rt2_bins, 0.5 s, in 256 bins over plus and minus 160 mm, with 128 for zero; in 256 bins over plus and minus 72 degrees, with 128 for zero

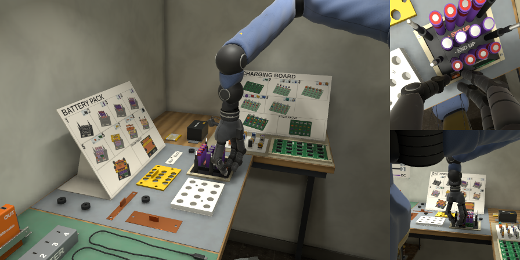R 620 -303 841, 0 -8 -100, -48 -88 7, 19, tips 0 -22 176, 15 23 178, -15 16 177. Base. Camera 459 616 1320, 27 -90 -35, -96 -30 1

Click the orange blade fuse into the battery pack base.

0 127 125 137 135 127 128 224 128 128 128 128 127 128 128 128 128 128 128 128
